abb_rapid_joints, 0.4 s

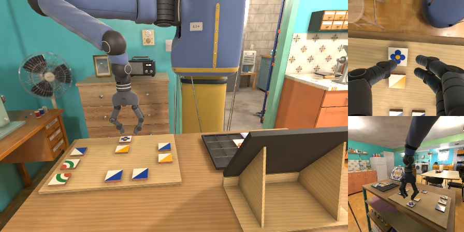R joints 99 57 -124 130 -66 -13 54, 527 -324 923, 1 1 -100, -25 97 1, 38, tips 0 -31 176, 15 30 178, -15 29 178. Torso joints 821. Camera 1231 0 1296, -91 -15 -39, -16 99 -2
MoveAbsJ [98.8,57.4,-123.7,129.9,-66.1,-13.1,54.0], vmax, fine, tool0;
g_MoveTo 37.7;
Set_thumb [0.0,-30.7,176.3];
Set_index [15.2,29.6,177.9];
Set_middle [-15.2,29.2,178.2];
Set_torso [821.3];

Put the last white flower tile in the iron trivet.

MoveAbsJ [98.3,59.1,-123.9,128.9,-66.0,-13.6,51.3], vmax, fine, tool0;
g_MoveTo 38.0;
Set_thumb [0.0,-30.1,176.2];
Set_index [15.2,30.1,177.8];
Set_middle [-15.2,29.3,178.1];
